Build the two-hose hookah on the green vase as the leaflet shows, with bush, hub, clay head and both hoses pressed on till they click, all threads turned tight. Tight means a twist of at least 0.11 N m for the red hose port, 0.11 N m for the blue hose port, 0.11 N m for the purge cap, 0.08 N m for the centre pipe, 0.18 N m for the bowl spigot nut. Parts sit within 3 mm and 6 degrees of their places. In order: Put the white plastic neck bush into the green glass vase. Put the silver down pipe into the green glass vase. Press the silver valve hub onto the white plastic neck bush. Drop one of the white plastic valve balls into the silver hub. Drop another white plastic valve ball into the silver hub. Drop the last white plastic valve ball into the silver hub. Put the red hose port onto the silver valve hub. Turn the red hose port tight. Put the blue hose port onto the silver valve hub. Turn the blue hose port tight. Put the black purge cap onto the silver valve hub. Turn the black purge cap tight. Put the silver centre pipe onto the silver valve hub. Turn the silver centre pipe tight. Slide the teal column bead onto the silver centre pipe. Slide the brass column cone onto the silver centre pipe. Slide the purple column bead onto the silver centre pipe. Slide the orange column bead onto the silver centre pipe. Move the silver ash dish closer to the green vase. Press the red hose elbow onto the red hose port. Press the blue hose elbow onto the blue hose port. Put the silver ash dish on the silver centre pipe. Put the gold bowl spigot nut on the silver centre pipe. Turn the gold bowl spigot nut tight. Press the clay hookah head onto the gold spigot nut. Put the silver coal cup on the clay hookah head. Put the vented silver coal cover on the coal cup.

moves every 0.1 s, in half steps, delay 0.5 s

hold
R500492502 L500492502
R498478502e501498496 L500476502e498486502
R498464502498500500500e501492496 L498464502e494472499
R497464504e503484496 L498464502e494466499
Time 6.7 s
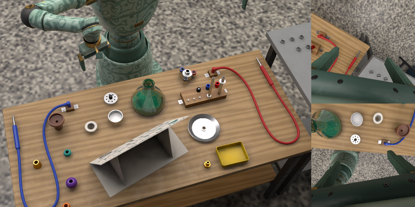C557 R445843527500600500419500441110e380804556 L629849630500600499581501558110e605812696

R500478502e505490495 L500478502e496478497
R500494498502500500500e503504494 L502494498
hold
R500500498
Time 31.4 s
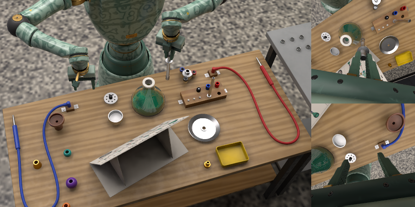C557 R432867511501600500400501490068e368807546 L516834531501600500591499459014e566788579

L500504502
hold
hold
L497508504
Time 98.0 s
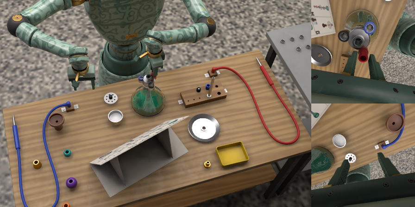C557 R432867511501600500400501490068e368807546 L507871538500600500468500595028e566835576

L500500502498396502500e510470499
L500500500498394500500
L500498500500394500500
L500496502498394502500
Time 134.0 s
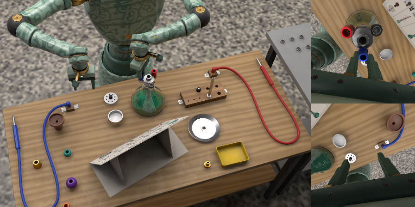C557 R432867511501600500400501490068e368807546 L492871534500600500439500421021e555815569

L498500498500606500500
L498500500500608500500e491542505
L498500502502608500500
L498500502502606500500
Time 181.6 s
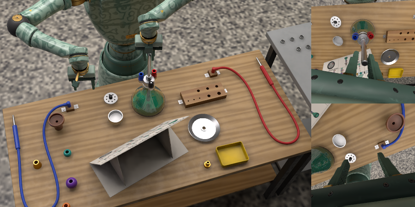C557 R432867511501600500400501490068e368807546 L500840531501600500599499511022e552773581

L496500502500538500500
L498500500500572500500
L498500500502594500500
L498500500502606500500
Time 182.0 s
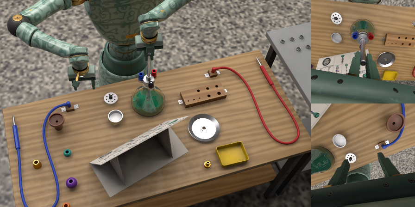C557 R432867511501600500400501490068e368807546 L500840531500600500599500513014e552773581

L498500500500610500500
L498500500500610500500
L498500500500612500500
L496500500500612500500
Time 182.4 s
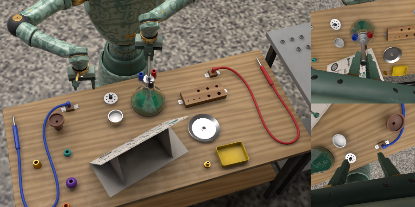C557 R432867511501600500400501490068e368807546 L500840531500600500599500485013e554776580

L496500500500610500500
L496500500500612500500
L496500500500612500500
L496500500500612502500
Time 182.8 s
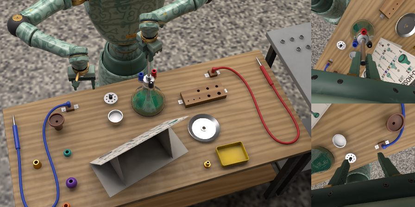C557 R432867511501600500400501490068e368807546 L500840531500600500548500412013e558788575

L496500500500612502500
L496500500500608502500
L496500500500596502500
L496500500500578502500
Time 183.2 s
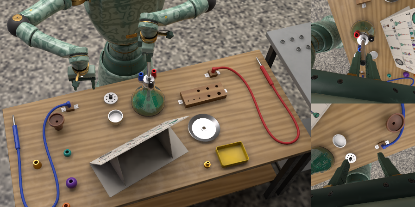C557 R432867511501600500400501490068e368807546 L500840531500600500467500406013e559797572

L496500500500546502500e496508497
hold
hold
L496500500500502500510
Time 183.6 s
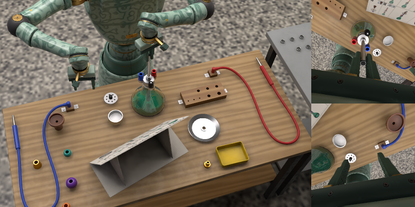C557 R432867511501600500400501490068e368807546 L500840531500600500408500460013e558806570

L496500500500502500509
L498500500
L502500502500478502500
L502500502500446502500
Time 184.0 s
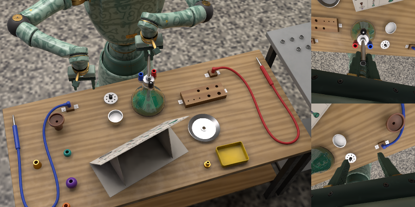C557 R432867511501600500400501490068e368807546 L500840531500600500401500486013e558807570

L500498502498418500500
L500498502498400500500
L500498502498394500500
L500498500500394500500
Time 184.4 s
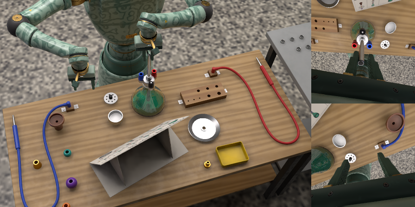C557 R432867511501600500400501490068e368807546 L500840531500600500401500487022e557807570

L500498500500392502500e499464510
L500498502498390502500
L500498502498392500500
L500496502500392500500
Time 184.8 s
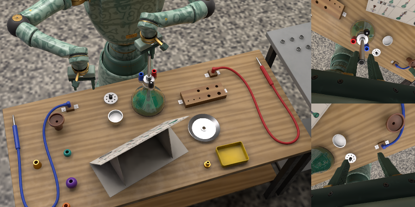C557 R432867511501600500400501490068e368807546 L500840531500600499432499427022e559797572

L500498502500392500500
L502498500498392500500
L500498502498392500500
L500498502500392500500
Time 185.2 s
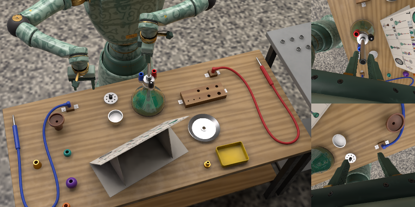C557 R432867511501600500400501490068e368807546 L500840531500600499509499400022e558788575

L500498502500400502500
L500498502498412502500e491480509
L500498502498440500500
L500500502500476500492
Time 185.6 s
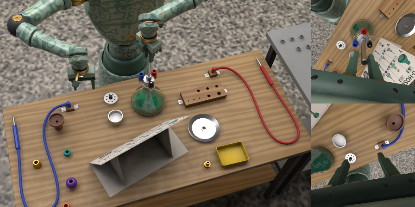C557 R432867511501600500400501490068e368807546 L500840531501600499580499440022e555778579

hold
L500498500
L498498500500500500494
hold
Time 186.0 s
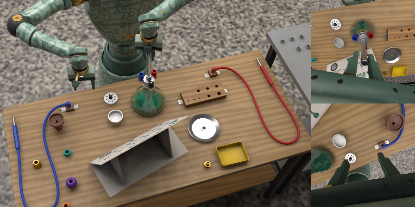C557 R432867511501600500400501490068e368807546 L500840531500600500600500508022e552773581

L498498500500502500494
hold
L498500502500522500500
L498500502500556500500
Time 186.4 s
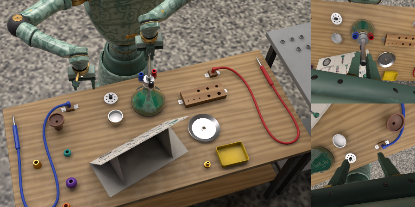C557 R432867511501600500400501490068e368807546 L500840531500600500599500514014e552773581

L498500500500584500500
L496500500500600498500
L496500500500608498500
L498500500500612500500
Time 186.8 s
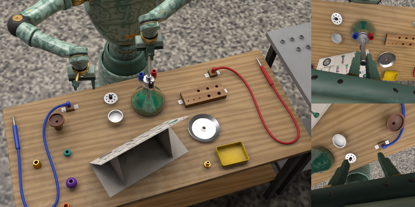C557 R432867511501600500400501490068e368807546 L500840531500600500599500511013e552773581

L498500500502612500500
L498500500500612500500
L496500500500610500500
L496500500500610500500
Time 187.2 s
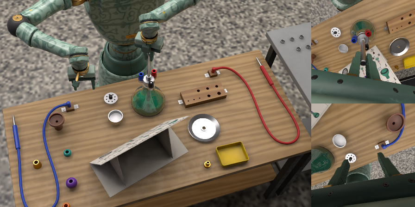C557 R432867511501600500400501490068e368807546 L500840531500600500586500449013e556782577

L496500500500612500500
L498500500500612502500
L496500500500612502500
L496500500500610502500
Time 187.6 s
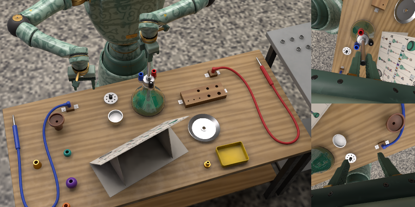C557 R432867511501600500400501490068e368807546 L500840531500600500519500402013e559791574

L496500500500602502500e495548491
L496500500500592502500
L496500500500564502500e496514497
L496500500500528502500
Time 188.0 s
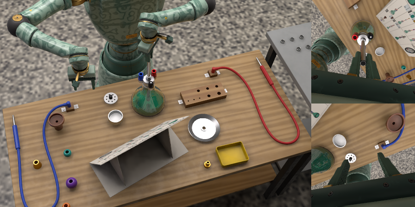C557 R432867511501600500400501490068e368807546 L500840531500600500439500421013e559801571

hold
hold
L496500500500500500510
L496500500500500500509
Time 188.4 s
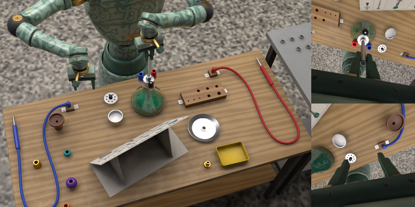C557 R432867511501600500400501490068e368807546 L500840531500600500402500480013e558807570

L498500500
hold
L502500502500494502500
L500500502500464500500
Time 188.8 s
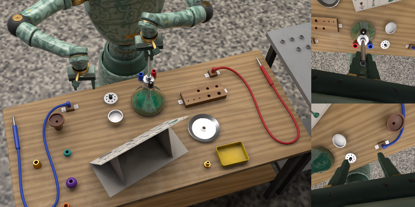C557 R432867511501600500400501490068e368807546 L500840531500600500401500486013e557807570

L500498502498430500500
L500498502498408500500
L500498502500396500500
L502498500498392500500
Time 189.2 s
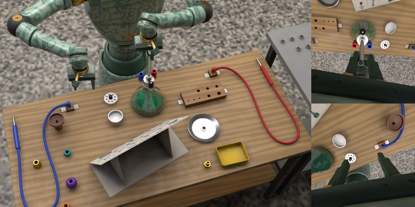C557 R432867511501600500400501490068e368807546 L500840531499600500401499486022e558807570

L500498500498392502500
L500498502498392502500e499462510
L500498502500392500500
L500498502500392500500
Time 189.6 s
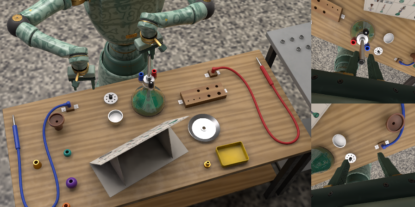C557 R432867511501600500400501490068e368807546 L500840531500600499418499443022e559801571

L500496500498392500500
L500498502498392500500
L502498502498390502500
L500498502500392502500
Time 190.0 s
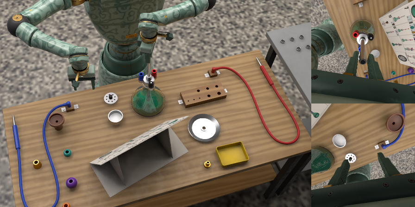C557 R432867511501600500400501490068e368807546 L500840531500600499498499400022e558789575

L500498502500396500500
L500498500498406500500
L500498502498424500500e493488505
L500498502500458500500
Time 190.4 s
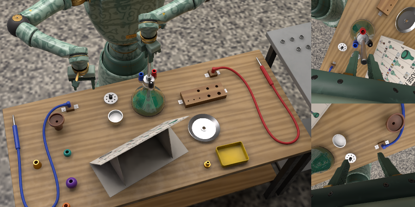C557 R432867511501600500400501490068e368807546 L500840531501600499574499432022e556779578

L500500500500488500492
hold
L500498502
L498498502500502500494
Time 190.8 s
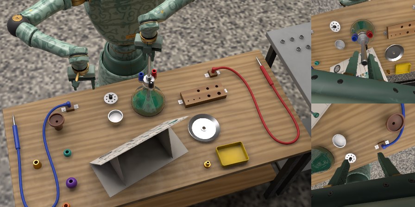C557 R432867511501600500400501490068e368807546 L500840531501600500600499502022e552773581

hold
hold
L498498502500508500500
L498498502500538500494
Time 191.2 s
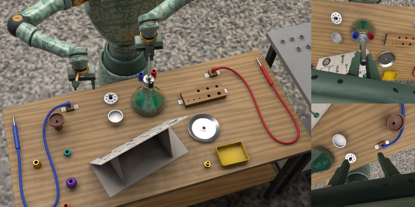C557 R432867511501600500400501490068e368807546 L500840531501600500599499514015e552773581

L498498502502570500500
L498500500502592500500
L498500502502606500500
L496500502500612500500
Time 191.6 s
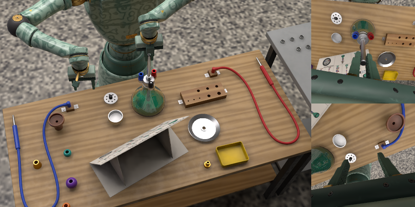C557 R432867511501600500400501490068e368807546 L500840531500600500599500513013e553773581

L496500500500612498500
L498500500500610500500
L498500500500610500500
L496500500500610500500
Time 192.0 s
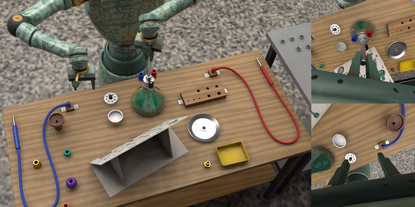C557 R432867511501600500400501490068e368807546 L500840531500600500591500458013e556781578

L496500500500612500500
L496500500500612500500
L496500500500612500500
L496500500500610502500
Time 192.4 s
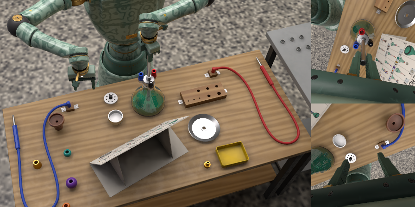C557 R432867511501600500400501490068e368807546 L500840531500600500529500404013e559791574

L496500500500608502500
L496500500500598502500
L496500500500580502500
L496500500500544502500e498508498
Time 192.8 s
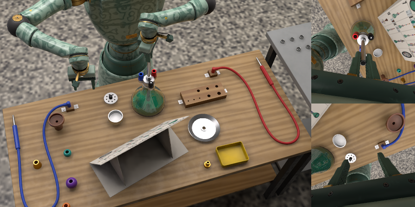C557 R432867511501600500400501490068e368807546 L500840531500600500448500415013e559800572

L498500500500516502500
hold
hold
L496500500500500500510
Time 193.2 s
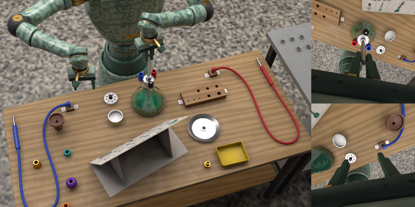C557 R432867511501600500400501490068e368807546 L500840531500600500403500474013e558807570

L496500500500500500509
hold
hold
L500498502500492500500
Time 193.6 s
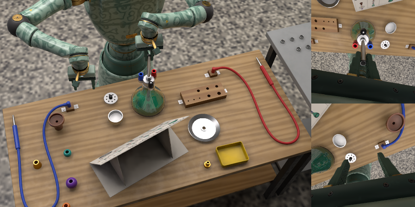C557 R432867511501600500400501490068e368807546 L500840531499600500401499487013e558807570

L500498502500462500500
L500498502500430500500
L500500502498408502500
L500498500498394502500
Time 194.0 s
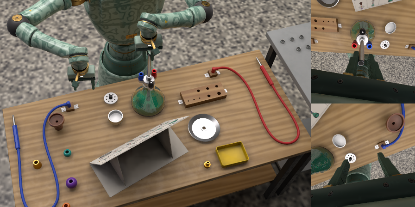C557 R432867511501600500400501490068e368807546 L500840531500600500401499487022e558807570

L502498500500390500500e501460510
L502498502500388500500
L500498502498388500500
L500498502498388500500
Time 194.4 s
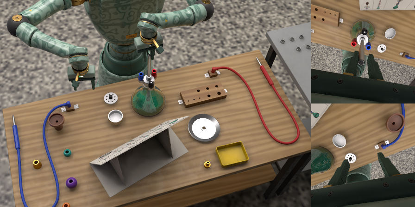C557 R432867511501600500400501490068e368807546 L500840531500600500413500451022e559801571

L500498502500390500500
L500498500500392502500
L500498500498402500500
L500498502498422500500
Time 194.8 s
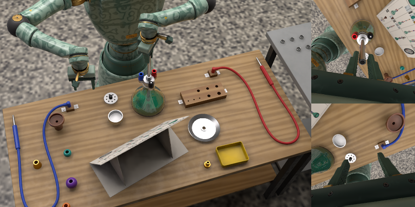C557 R432867511501600500400501490068e368807546 L500840531500600499480499402022e559791574

L500498502500458500500
L500498502500488500492
hold
L500500502500500500493
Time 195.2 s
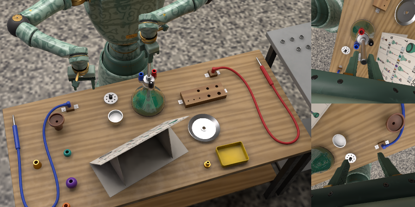C557 R432867511501600500400501490068e368807546 L500840531500600500560500420022e556782577

hold
L498500502500502500494
hold
L498500502500508500500
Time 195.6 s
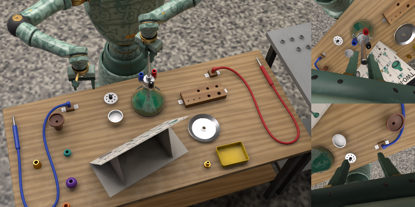C557 R432867511501600500400501490068e368807546 L500840531501600499580499440015e555780578

L498500502500538500500
L498500502500572500500
L498500502500596500500
L498500502500608500500
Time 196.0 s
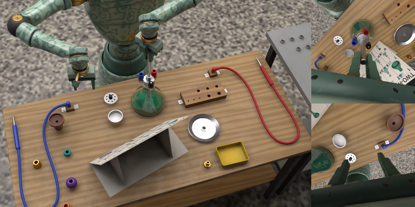C557 R432867511501600500400501490068e368807546 L500840531500600500579500439013e556780578

L500500502500612500500
L500500500500614500500
L498500500500612500500
L498500500500612500500
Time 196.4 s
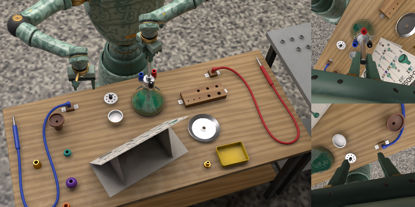C557 R432867511501600500400501490068e368807546 L500840531500600500551500414013e557785576

L498500498500612502500
L498500498500608502500
L498500500500598502500
L498500500500580502500
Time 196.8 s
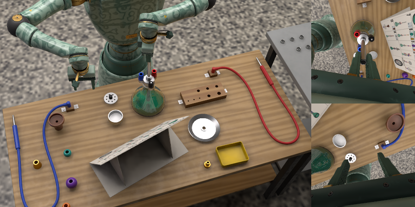C557 R432867511501600500400501490068e368807546 L500840531500600500468500405013e559795573

L498500498500544502500
hold
L496500500500502500500
hold
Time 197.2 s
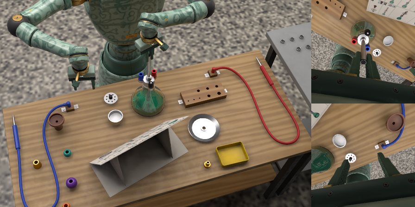C557 R432867511501600500400501490068e368807546 L500840532500600500408500460013e558804571

hold
hold
hold
hold
